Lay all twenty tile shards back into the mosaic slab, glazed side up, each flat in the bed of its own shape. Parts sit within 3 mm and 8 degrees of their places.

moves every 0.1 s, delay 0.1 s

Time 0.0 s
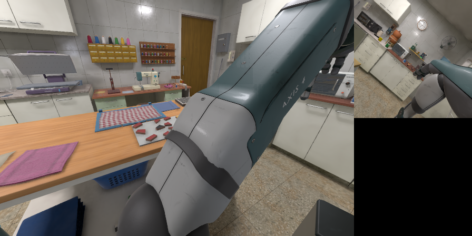C525 R590511332539588528576452544096t515488623i521606624m504606625e495540268 E457525

hold
Rm500498500
Ri498500500m500481499
Ri496500500m500456485
Ri495500500m501445462
Rm502460457
Ri498500500m502483470
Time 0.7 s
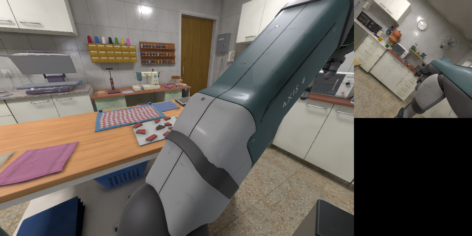C525 R590511332539588528576452544076t515488623i517605624m505552599e495540268 E457525

hold
Rm500499494
Rt500501500i500499500m500500495
R497502506499498501500t500512501i500489501
R491504515499495502500t500513501i500487501
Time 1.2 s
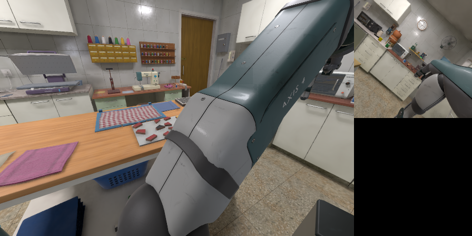C525 R590511332539588528576452544069t515489623i516604624m506543575e495540268 E457525

R483507527498491503500t500514501i500485501
R475510537497487504500t500513500i500486500
R467511542496484504500t500513500i500487500
R460511544496482504500t500507500i500495500
R455510543496482503500t500510500i500491500m500500499
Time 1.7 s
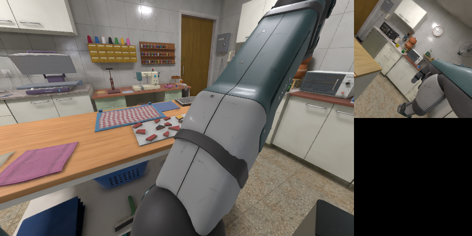C525 R580515347529591530569459560038t515509624i516582625m506543574e499539267 E457525

R452509542496482503500t500503500i500497500m500500499
R448508538496482503500t500502500m500500501
R445508535497482503500t500506499i500493499m500500499
R443508531497482502500t500501500i499500500m500500501
R441508528497482502500
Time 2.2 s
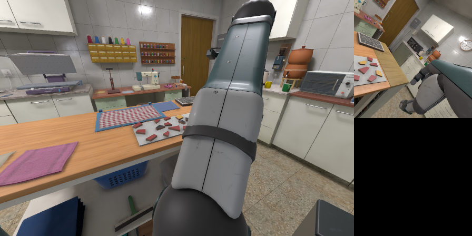C525 R552521369513595529544468584025t515518624i516573625m506544574e505539267 E457525

R438508523497482502500m500500501
R437507519496482502500i500502500
R436507515496482501500
R435508512497482501500
R434507506497482501500
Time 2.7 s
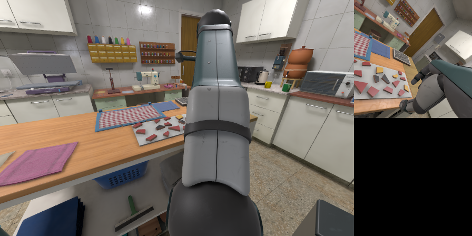C525 R520525379503597525515475596028t515517624i515577625m506543575e508538270 E457525

R433507502496482501500
R433507499496482500500
R434508495496482500500
R435508490496482500500
R435509486496482500500
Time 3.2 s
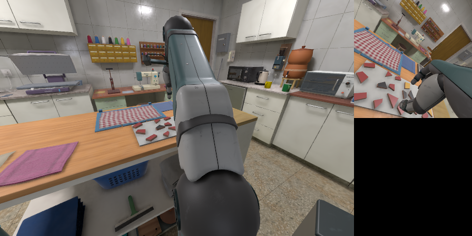C525 R490529379497598519486481597028t515517624i515577625m506543575e510538273 E457525

R436509482495482499500
R437510478495483499500
R439510475495483499500
R441511472495483498500
R446512472495484497500
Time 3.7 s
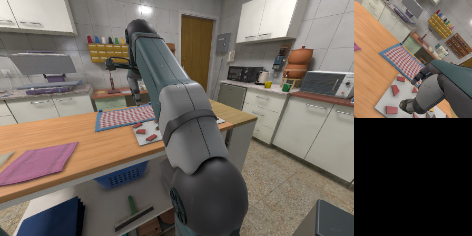C525 R455534368496600508452491587028t515517624i515577625m506543575e509538277 E457525

R453511472495486497500
R463510476496489498500
R473507481497492498500
R483504487498495499500
hold
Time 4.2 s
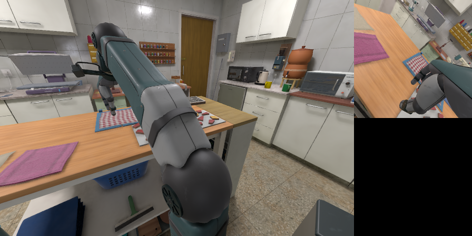C525 R438539357500600501435499576028t515517624i515577625m506543575e506538281 E457525

hold
R499500499
hold
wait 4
Re501496499
R500501500
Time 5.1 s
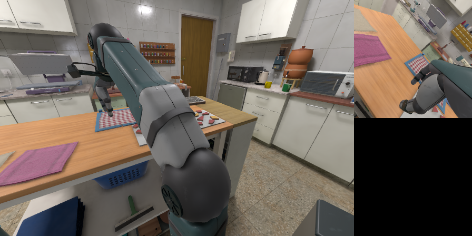C525 R436540356500600500434500575028t515517624i515577625m506543575e506538281 E457525

Re503493497
Re503492496
Re503490496
Re504490496
Re504489496
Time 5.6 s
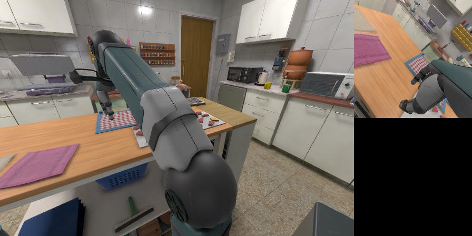C525 R435543356500600500434500575028t515517624i515577625m506543575e507538279 E457525

Re504488495
Re504487495
Re504486495
Re505485495
Re505484495
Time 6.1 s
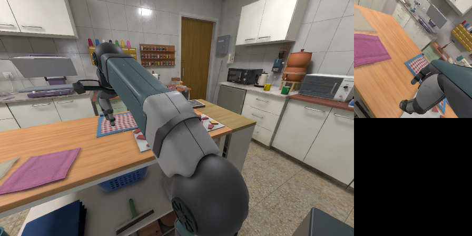C525 R435550356500600500434500575028t515517624i515577625m506543575e510538277 E457525

Re505484495
Re504483495
Re504482495
Re504481495
Re504481495
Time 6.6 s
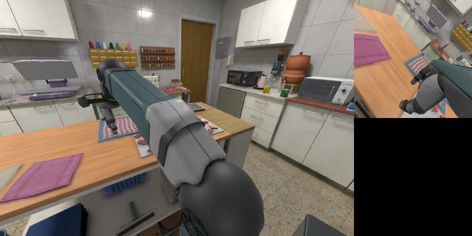C525 R435559356500600500434500575028t515517624i515577625m506543575e512538274 E457525

Re504480496
Re503480496
Re503480497
Re503480497
R500500500e502480497
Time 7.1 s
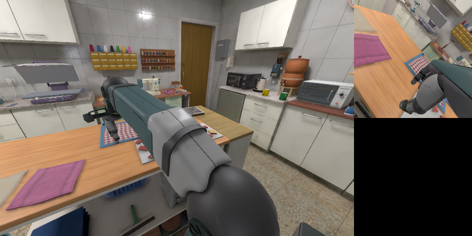C525 R435570356500600500434500575028t515517624i515577625m506543575e514538271 E457525

Re502480498
Re502480498
Re501480498
Re501480499
Re501480499
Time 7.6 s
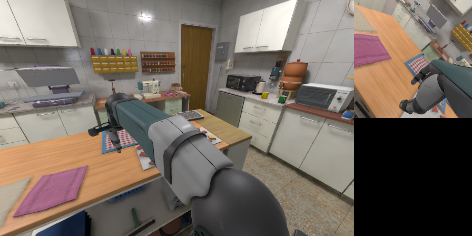C525 R435581356500600500434500575028t515517624i515577625m506543575e515539270 E457525

Re500480500
Re500480500
Re500480500
Re499480501
Re499480501
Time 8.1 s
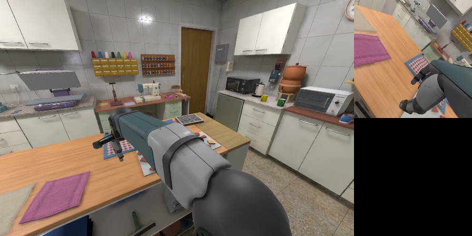C525 R435592356500600500434500575028t515517624i515577625m506543575e516539269 E457525

Re499480501
Re498480502
Re498479502
Re498479503
Re497479503
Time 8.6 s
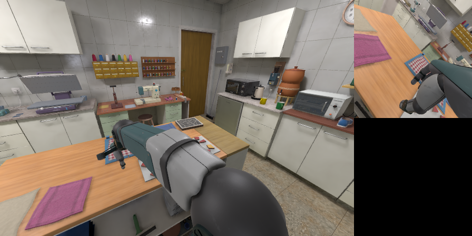C525 R435602356500600500434500575028t515517624i515577625m506543575e515537270 E457525

Re497479504
Re496479504
Re496479504
Re496479505
Re495479505
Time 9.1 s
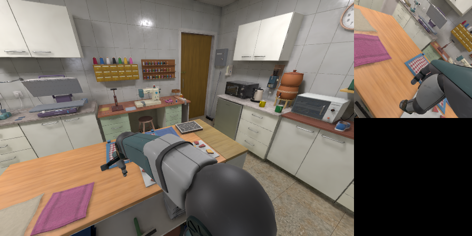C525 R435614355500600500434500575028t515517624i515577625m506543575e513538272 E457525

Re495479506
Re495479506
Re494479506
Re494481507
Re495484506
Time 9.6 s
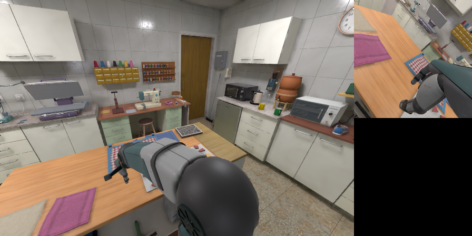C525 R435626356500600500434500575028t515517624i515577625m506543575e511538275 E457525

R500499500e496486505
Re496487505
Re496488505
Re496489504
Re496491504
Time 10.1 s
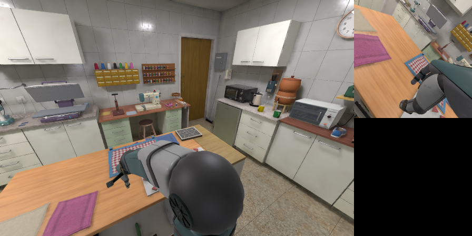C525 R435633356500600500434500575028t515517624i515577625m506543575e508538278 E457525

Re497492504
Re497493503
hold
Re498495502
hold
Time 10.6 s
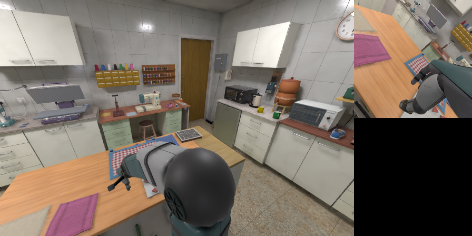C525 R435638356500600500434500575028t515517624i515577625m506543575e506538280 E457525

R500499500
hold
hold
hold
E502501
E516507
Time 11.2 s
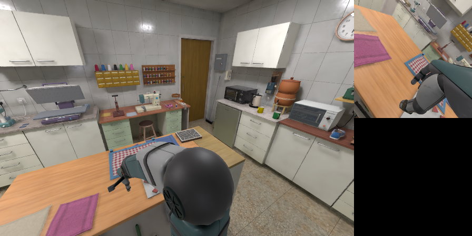C525 R435638356500600500434500575028t515517624i515577625m506543575e506538280 E457525

E543519
E577534
E608549
E631559
E642564
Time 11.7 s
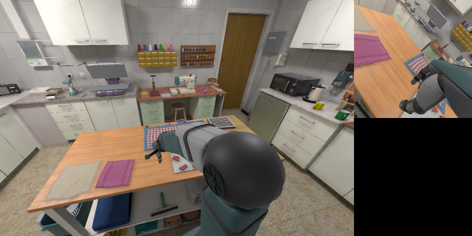C533 R483635370500600500463500593028t515517624i515577625m506543575e524534276 E476534

E641563
E626557
E600545
E564529
hold
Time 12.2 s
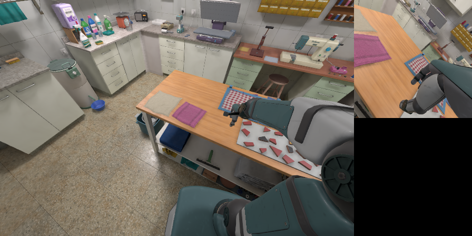C551 R577628352500600500530500595028t515517624i515577625m506543575e550528253 E515551

hold
hold
hold
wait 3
B500500498
B500500493
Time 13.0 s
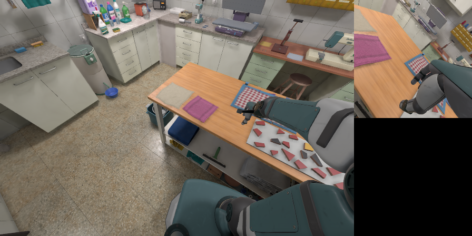C553 R586627347500600500537500593028t515517624i515577625m506543575e551527249 E519553

B500500487
B500500481
B500500475
B500500469
B500500463
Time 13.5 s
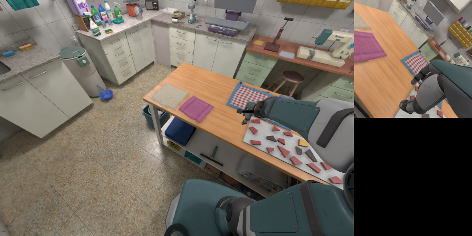C553 R586627347500600500537500593028t515517624i515577625m506543575e551527249 E519553

R501500500 B500500457
B500500452
B500500448
R500500499 B500500443
B500500438
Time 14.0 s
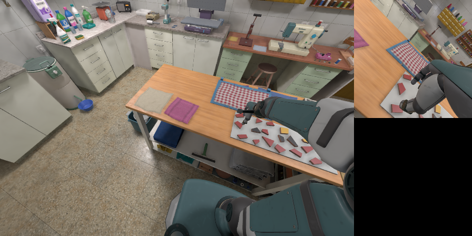C553 R586627347500600500537500593028t515517624i515577625m506543575e551527249 E519553

B500500434
R501500500 B500500431
B500500428
B500500424
B500500422
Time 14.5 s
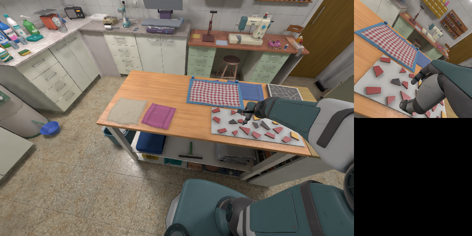C553 R586627347500600500537500593028t515517624i515577625m506543575e551527249 E519553

B500500419
B500500418
B500500415
B500500414
B500500414
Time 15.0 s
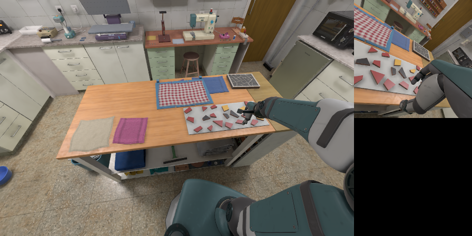C553 R586627347500600500537500593028t515517624i515577625m506543575e551527249 E519553

B500500415
B500500415
B500500416
B500500417
B500500419
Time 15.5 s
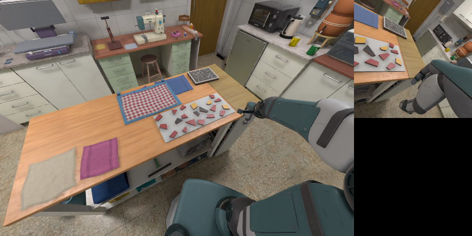C553 R586627347500600500537500593028t515517624i515577625m506543575e551527249 E519553

B500500420
B500500423
B500500426
B500500429
B500500433
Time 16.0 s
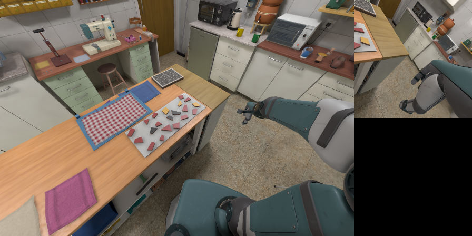C553 R586627347500600500537500593028t515517624i515577625m506543575e551527249 E519553

B500500438
B500500442
B500500446
R500500500 B500500451
B500500457
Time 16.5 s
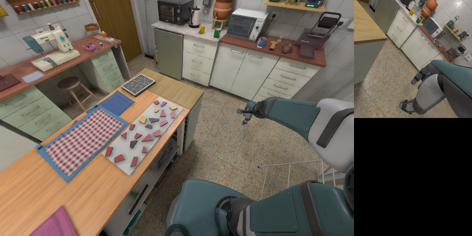C553 R586627347500600500537500593028t515517624i515577625m506543575e551527249 E519553

B500500462
B500500468
R500500500 B500500473
B500500479
B500500485
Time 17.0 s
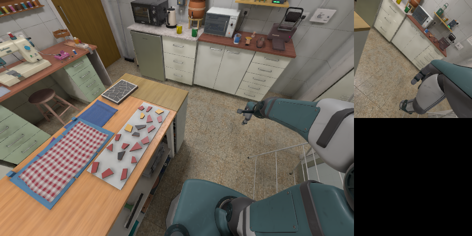C553 R586627347500600500537500593028t515517624i515577625m506543575e551527249 E519553

R499500500 B500500492
hold
hold
hold
B503500500
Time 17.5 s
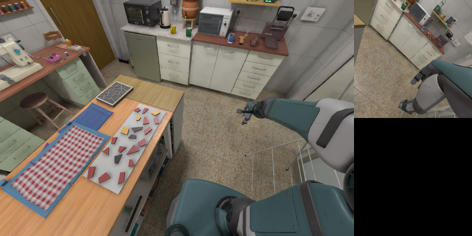C553 R586627347500600500537500593028t515517624i515577625m506543575e551527249 E519553

B509500500
B518500501
B526500502
B534500503
B541500503
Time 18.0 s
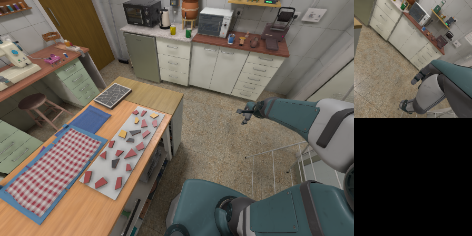C553 R586627347500600500537500593028t515517624i515577625m506543575e551527248 E519553

B548500504
B554500504
B559500504
B564500504
B567500505
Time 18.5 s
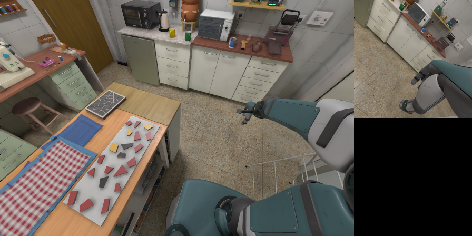C553 R586627347500600500537500593028t515517624i515577625m506543575e551527250 E519553

B569501505
B570501505
B570500504
B569500503
B567500505
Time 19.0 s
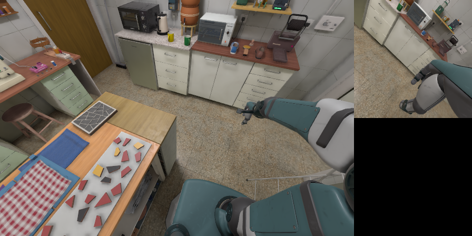C553 R586628347500600500537500593028t515517624i515577625m506543575e550527246 E519553

B565500505
B561500504
B556500504
B550500504
B544500503
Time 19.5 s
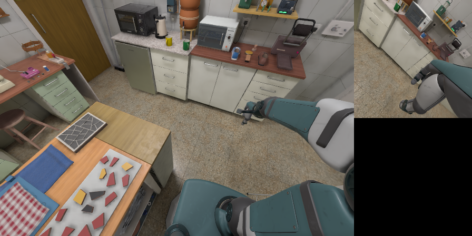C553 R585628347500600500537500593028t515517624i515577625m506543575e550527246 E519553

B537500503
B529500502
B521500502
B513500501
hold
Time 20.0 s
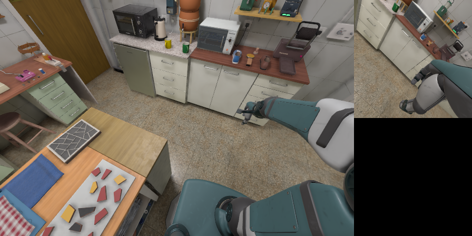C553 R586628347500600500537500593028t515517624i515577625m506543575e551527248 E519553

B501500503
B501500510
B502500518
B503500525
R499500500 B505500532
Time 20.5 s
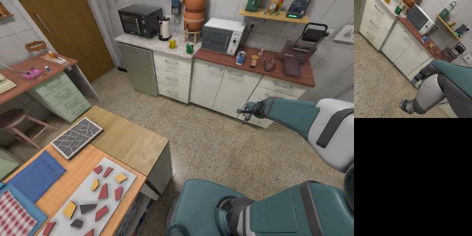C553 R585628347500600500537500593028t515517624i515577625m506543575e551527249 E519553

B506500538
B506501545
B507501551
B508501556
B509501561
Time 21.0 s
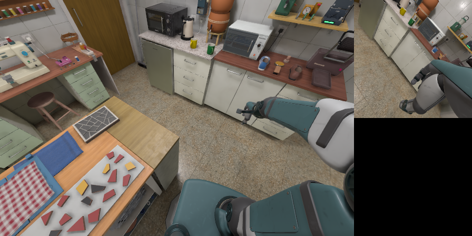C553 R585627347500600500537500593028t515517624i515577625m506543575e551527249 E519553

R500500501 B510501566
B510501570
R499500500 B510501574
B511501577
B512501579
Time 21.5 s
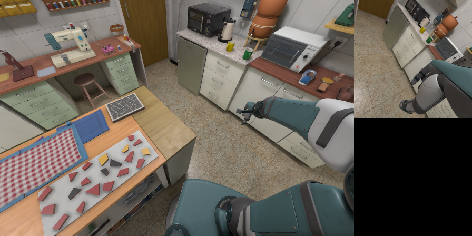C553 R585627347500600500537500593028t515517624i515577625m506543575e551527249 E519553

B512501581
R500500501500500500500 B512501583
R499500500 B512501584
B512501584
B512501583
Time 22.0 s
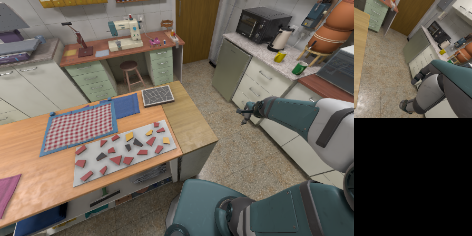C553 R585628347500600500536500593028t515517624i515577625m506543575e552527249 E519553

B511501582
B511501580
B511501578
B511501575
B510501572
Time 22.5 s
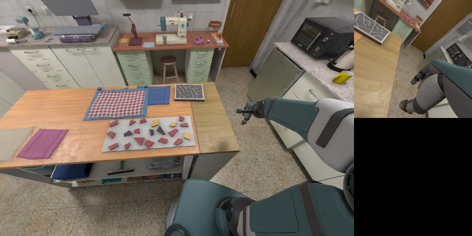C553 R585628347500600500536500593028t515517624i515577625m506543575e551527249 E519553

B510501568
B509501564
B508501559
B507501553
R500499499 B507501547
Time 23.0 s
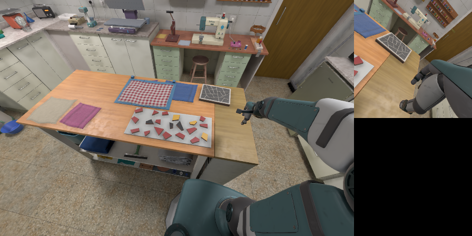C553 R585628347500600500536500593028t515517624i515577625m506543575e551527249 E519553

R501500500 B506501541
B505501535
B504501529
B503501522
B502501514
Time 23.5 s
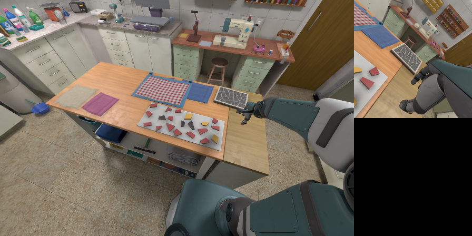C553 R585628347500600500537500593028t515517624i515577625m506543575e551527249 E519553

R501500499 B501501507
hold
hold
B500500500
B504500500
B512500500
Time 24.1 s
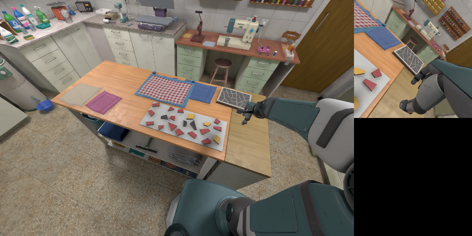C553 R586628347500600500537500593028t515517624i515577625m506543575e551527249 E519553

B517500499
B513500496
hold
hold
hold
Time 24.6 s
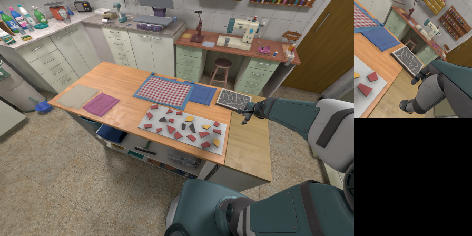C553 R585628346500600500537500593028t515517624i515577625m506543575e551527249 E519553

hold
hold
hold
hold
hold
